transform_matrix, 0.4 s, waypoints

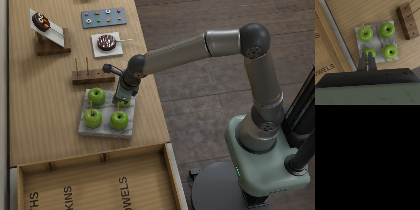R 565 -162 193, 35 -13 -93, -34 -94 0, 5. Camera 653 666 1389, -16 -54 -83, -98 21 6
matrix: 0.874 -0.336 0.352 0.565 -0.311 -0.942 -0.127 -0.162 0.374 0.001 -0.927 0.193; gripper: 0.005

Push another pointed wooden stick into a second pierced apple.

matrix: 0.881 -0.335 0.333 0.563 -0.312 -0.942 -0.123 -0.163 0.355 0.004 -0.935 0.181; gripper: 0.000
